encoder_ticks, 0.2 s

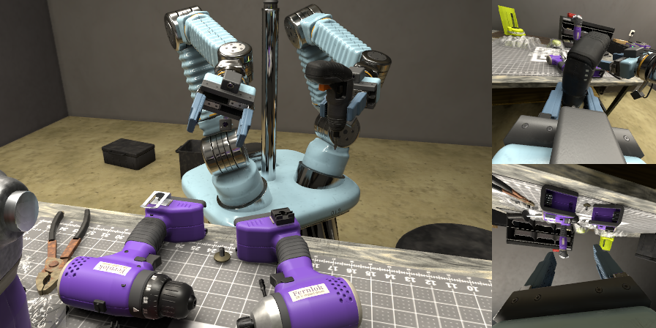R joints 26 -24 22 125 -92 32 70, 455 -412 147, 77 -57 -30, 48 82 -32, 72. L joints -104 42 -88 114 116 54 -106, 460 -162 143, 49 -86 -16, -87 -50 0, 41. Torso joints 250. Camera 1037 -686 366, -80 45 -40, 49 87 -1
2345,1774,2296,3468,1005,2417,2844,72,867,2523,1045,3349,3362,2660,842,41,250

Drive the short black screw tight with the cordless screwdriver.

2320,1728,2319,3524,897,2382,2779,72,866,2522,1044,3350,3365,2661,840,32,250
